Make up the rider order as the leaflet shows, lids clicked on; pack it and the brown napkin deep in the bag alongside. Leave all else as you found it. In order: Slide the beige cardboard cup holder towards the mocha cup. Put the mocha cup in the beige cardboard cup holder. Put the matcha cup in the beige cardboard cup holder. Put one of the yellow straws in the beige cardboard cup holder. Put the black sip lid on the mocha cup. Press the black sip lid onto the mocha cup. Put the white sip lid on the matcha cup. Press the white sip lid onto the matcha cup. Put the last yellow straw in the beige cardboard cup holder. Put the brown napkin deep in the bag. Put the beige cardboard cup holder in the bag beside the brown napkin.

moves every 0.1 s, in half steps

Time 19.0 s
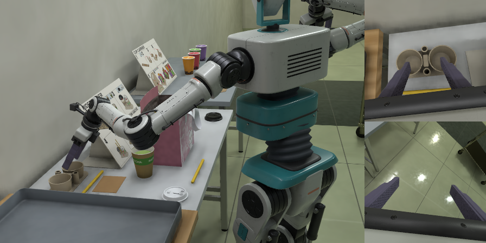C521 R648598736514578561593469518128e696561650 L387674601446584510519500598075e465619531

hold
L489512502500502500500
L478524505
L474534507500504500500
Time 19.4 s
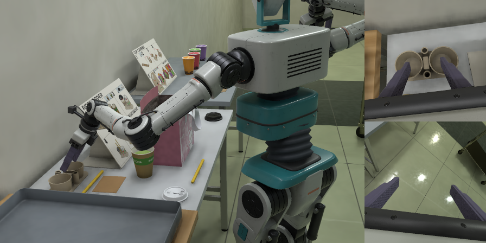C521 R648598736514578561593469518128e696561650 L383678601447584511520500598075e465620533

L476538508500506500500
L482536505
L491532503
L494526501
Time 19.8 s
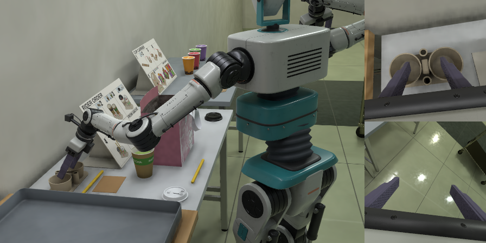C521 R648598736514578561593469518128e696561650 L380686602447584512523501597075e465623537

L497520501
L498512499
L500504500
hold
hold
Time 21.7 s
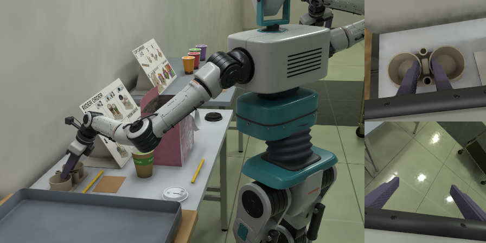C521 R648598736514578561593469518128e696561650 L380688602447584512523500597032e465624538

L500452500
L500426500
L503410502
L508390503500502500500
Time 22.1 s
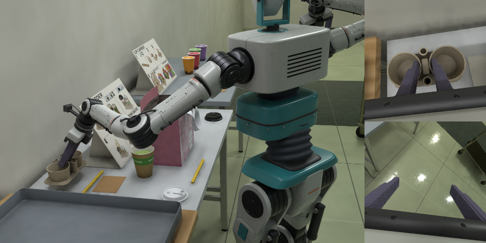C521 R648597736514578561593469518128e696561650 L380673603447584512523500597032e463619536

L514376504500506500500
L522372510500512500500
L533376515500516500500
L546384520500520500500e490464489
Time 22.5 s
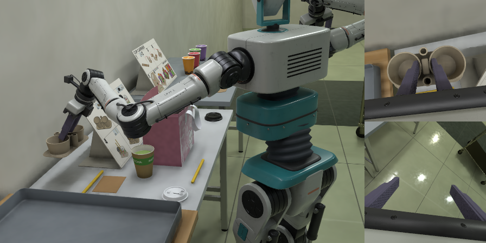C521 R648598736514578561593469518128e696561650 L384649604447583516529500596032e460608532

L558392528502524501500e493470493
L570402536502528501500
L581414541500532500500
L590430549500538500500
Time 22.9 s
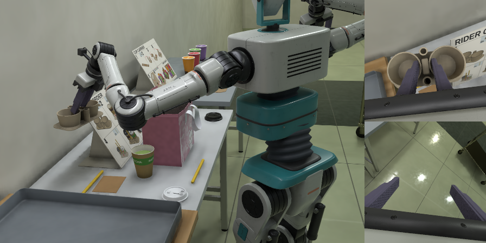C521 R648598736514578561593469518128e696561650 L400624611450582527549501587032e458602530

L599442557502542501500
L604454565503544499500
L606464571503544499500
L608474580501544498500
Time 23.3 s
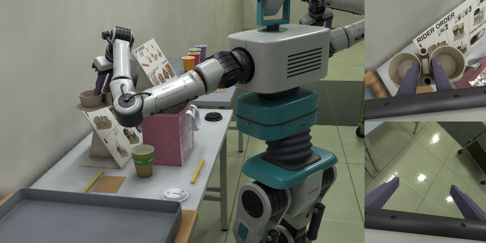C521 R648597736514578561593469518128e696561650 L422614624460581542573501568032e456602535

L610480583501544498500
L609484590503540499500e484506576
L604490593502536501500e486504584
L599492597500532500500e487494589
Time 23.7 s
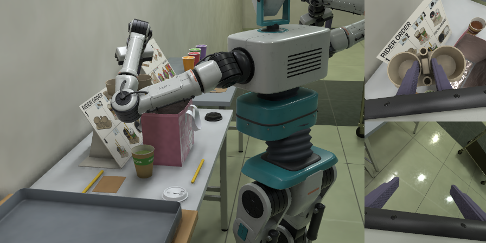C521 R648597736514578561593469518128e696561650 L446610643474581552590501543032e453604551

L595494600501526498500e495492599
L590496604501518498500e501488605
L587500609501510498500e507480607
L581504610e518482612
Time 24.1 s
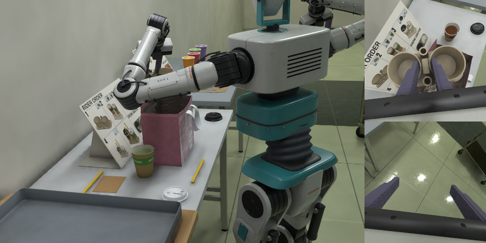C521 R648598736514578561593469518128e696561650 L466609665482582555595501530032e453601575

L579508610501498498500
L575514608501490498500
L572520609500484500500
L570530605500478500500
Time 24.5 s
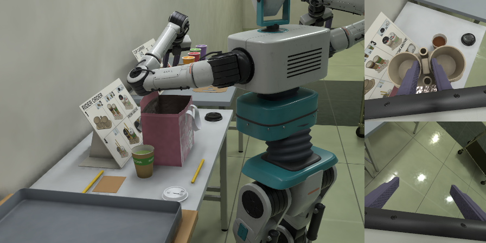C521 R648597736514578561593469518128e696561650 L483612689479582553593501536032e463598600

L568538601501474498500e564478592
L563550593501472498500e569482581
L560562584501470498500e580498575
L561576571501472498500e577498564
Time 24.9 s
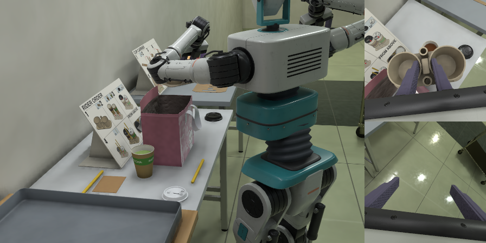C521 R648598736514578561593469518128e696561650 L497623709469583546584501554032e479594620

L557588559501474498500e574508551
L553598544501476498500
L551608531501480498500e567530529
L547616516501486498500e553534518
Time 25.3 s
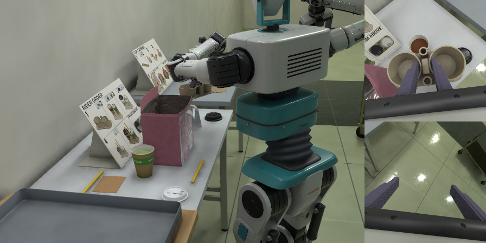C521 R648598736514578561593469518128e696561650 L510643719462584540573501568032e496597629

L541620503501488498500e543544507
L537618491e532542502
L531606485501496498500e521536497
L521582485e513530494
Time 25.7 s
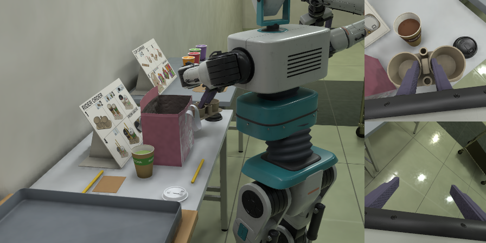C521 R648598736514578561593469518128e696561650 L518668718460583538569501572032e504605630

L513556487
L507528493
hold
hold
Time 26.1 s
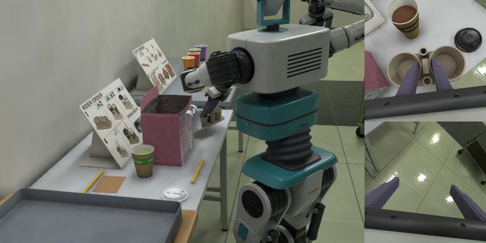C521 R648598736514578561593469518128e696561650 L520675717460584538569500572032e505609629

hold
L491512506
L485526512
L484534514
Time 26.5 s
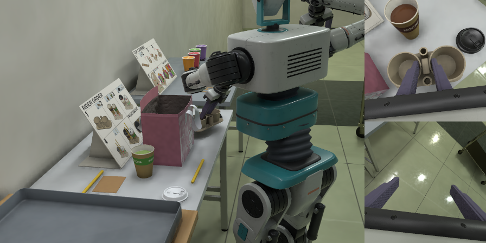C521 R648598736514578561593469518128e696561650 L518679718460584537569500573032e506610629

L487532513
L493518507
L499506502
hold
hold
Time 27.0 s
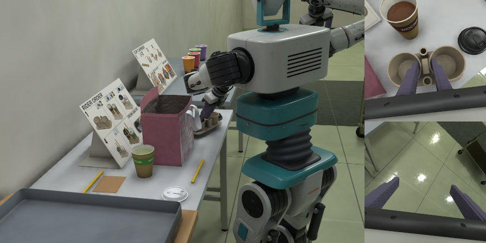C521 R648598736514578561593469518128e696561650 L516682720460584538569500572032e508611629

hold
L498506496
L498512492
L498518489
L496518488
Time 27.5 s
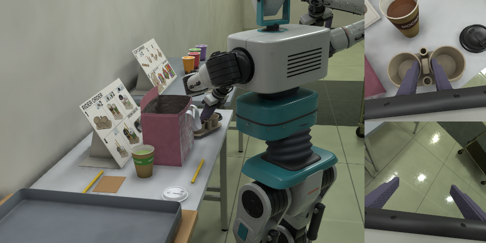C521 R648598736514578561593469518128e696561650 L516685718460584538569500572032e507613628

L495516492
L498514499
hold
hold
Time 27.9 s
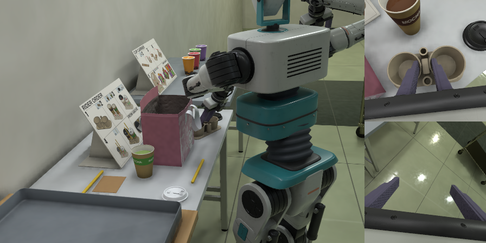C521 R648598736514578561593469518128e696561650 L516688717460584538569500572032e507614628

hold
R506520506500500500496 L500500500500498500538
R512546515
R519576526
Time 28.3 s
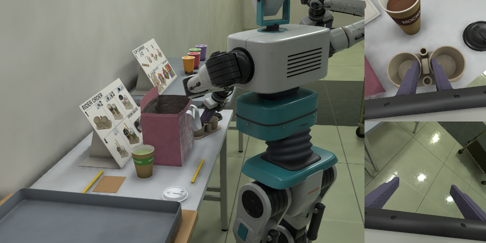C521 R649602738514578561593469518124e697561649 L516688717460584537568500573032e507614628

R520602535501500503500 L500496500
R522620540502502504500 L500474500
R519626541505508503500 L498450499
R508616536508514505500 L498428499500502500500
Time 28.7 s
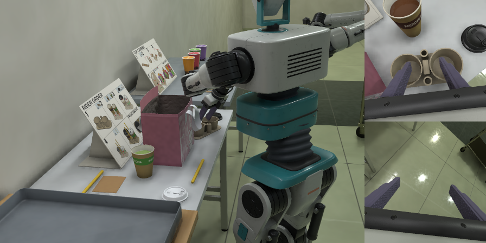C521 R654627746514577562594471515124e696563652 L516682717460584538568500573070e505612628

R490598530510518507500 L498412499498504499500
R464568519511518509500 L494390491498508499500
R439540510512516510500 L486376481500514500500
R405514500511506512500 L474378467500522500500
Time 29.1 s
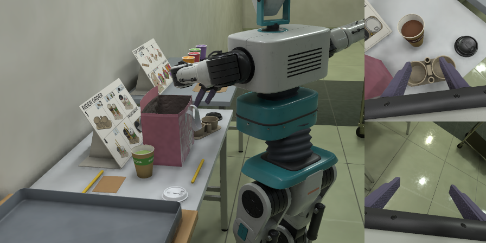C521 R649642751517574565597476502124e693570665 L515662716462584539572500569070e494602627

R379498496508494513500 L465388451500530500500
R374494492505486510500 L456400436500538500500
R383498493503480509500 L448414421499544502500
R405502496500480507500 L443428408499548502500
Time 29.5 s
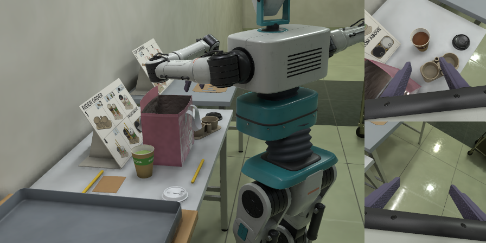C521 R621643750506571570598484508124e686580678 L505637702475583550589500546070e472593613

R423504498498480506500 L439440399500550500500
R420508498498478506500 L436448392500548500500
R407510497497474505500 L436454385500544500500
R383516496494466506500 L437462380501536498500
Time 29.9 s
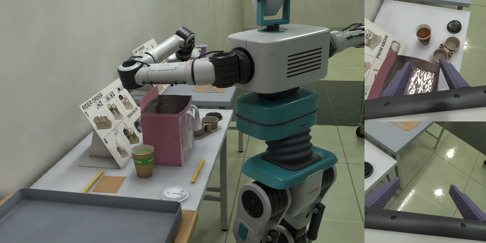C521 R602644749491573568596489525124e680586685 L491624678493582557599500512070e453589582

R363520495494460506500 L437468376501528498500
R355526492492458505500e431540551 L437480376500520500500
R355526489491458503500 L437496376502512501500
R354526486492460502500 L440518380501506498500
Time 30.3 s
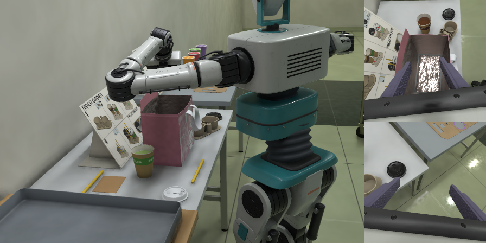C521 R575649748472575559587493550124e666595696 L479620655501581558600501497070e451587545

R356528483493462500500 L442536384
R356528483493464500500 L445558393498496499500
R357528481494466501500e393528529 L447578401500494500500
R359526478496472500500e388520523 L451594411500494500500
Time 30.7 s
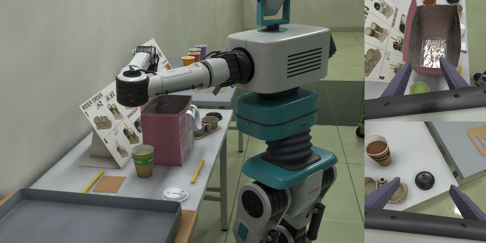C521 R540655745456579543567497574124e644603704 L466632628502581559600500497070e465580513

R359524475496476500500e381518514 L453606417498494499500
R360522474496478500500e376516503 L459612428
R361522472497482501500e374514492 L465608439499498502500
R369520470498488499500e378508483 L474586455499498502500
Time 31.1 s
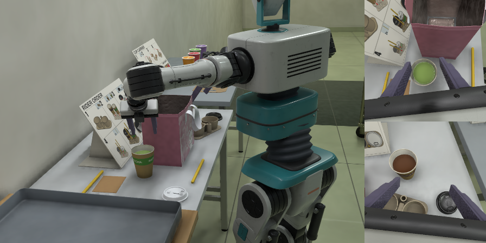C521 R509661739450581532554499584124e616607705 L457655613500581559600500500070e473574505

R381516471500492500500 L484560470
R410510477500494500500 L493530486
R440506485 L498510496
R471502493
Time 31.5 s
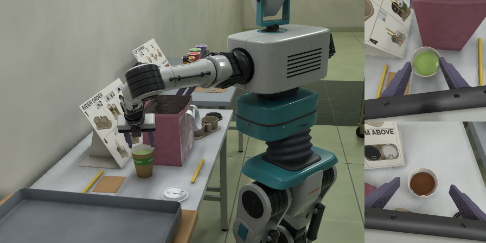C521 R488663734450581529549500587124e596607700 L454663609500581559600500501070e473574505

R492502497501500503500
L500498500
hold
R499502502 L500500500500500500540
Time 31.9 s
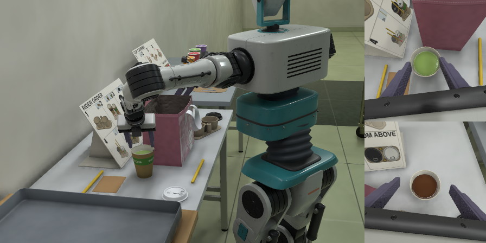C521 R487663733449581529549500587124e596607700 L454663609500581559600500501070e473574505

R493514507 L500500500500500500540
R486528510 L500502500500500500540
R481538511 L500510507500500500540
R481540511 L501520517500500500526
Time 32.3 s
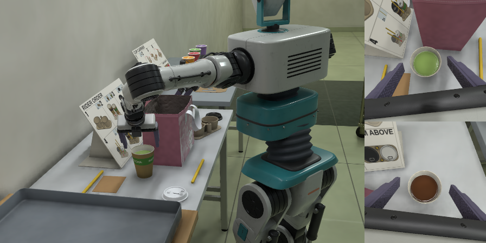C521 R484668735449581529549500587124e592609698 L454664610500581559600500501110e472575506

R484542511 L500526522
R486542507 L499530523
R488536507 L500534522
R491526506 L501536517
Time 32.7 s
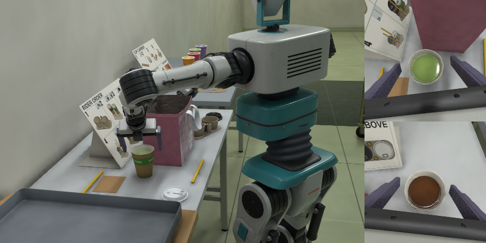C521 R481677737449581529549500587124e586611693 L454671614500581559600500501124e467579510

R495514504 L501534513
L501530510
L499526509
L499522509
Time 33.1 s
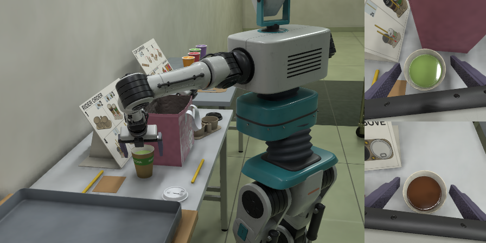C521 R481679738449581529549500587124e585612692 L455678617500581559600500501124e464583514

L500514504
hold
hold
hold
R500500500500500500460 L500498500500500500460
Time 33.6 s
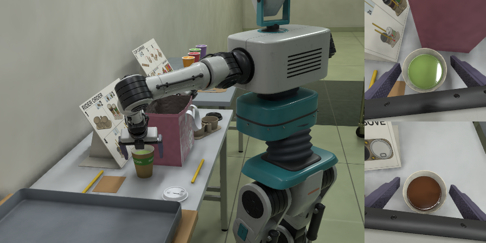C521 R481679738449581529549500587124e585612692 L454679618500581559600500501124e464584515

R500500500500500500460 L500498500500500500460
R500500500500500500460 L500500500500500500460
R500500500500500500466
hold
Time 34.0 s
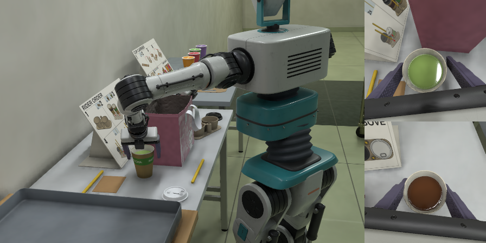C521 R481679738449581529549500587085e585612692 L454679618500581559600500501094e464584515

L500500500500500500477
hold
R500502500500500500496
L500500500500500500496
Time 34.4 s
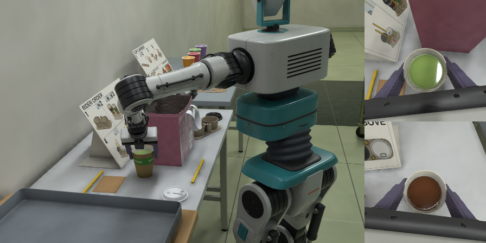C521 R481679738449581529549500587085e585612692 L454679618499581559600500501084e464584515

hold
hold
hold
R500484500
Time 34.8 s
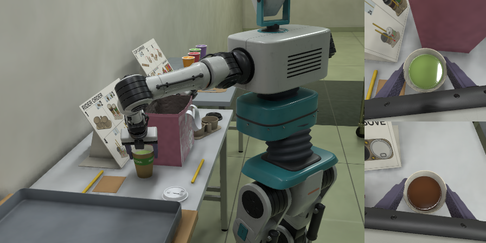C521 R481679738449581529549500587085e585612692 L454679618500581559600500501084e464584515

R500468500
R497452501
R501450498500498500500
R509454489500494500500
